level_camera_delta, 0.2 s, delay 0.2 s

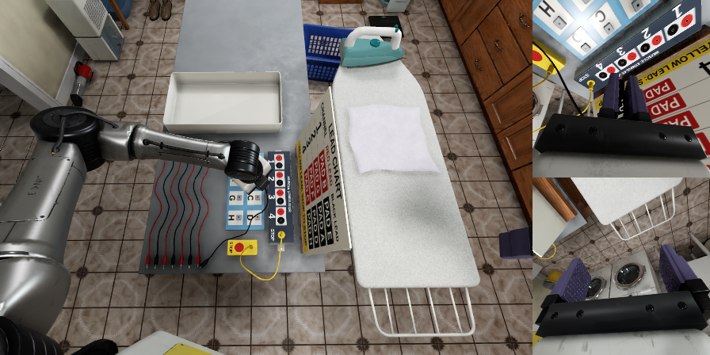R 416 373 19, 0 100 0, 96 0 -30, 94. L -23 657 241, 18 98 7, 68 -17 71, 11. Head 17 69. Camera 850, 0 93 36, 100 0 0

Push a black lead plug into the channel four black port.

R500500500 L553555434466481480490 E501500
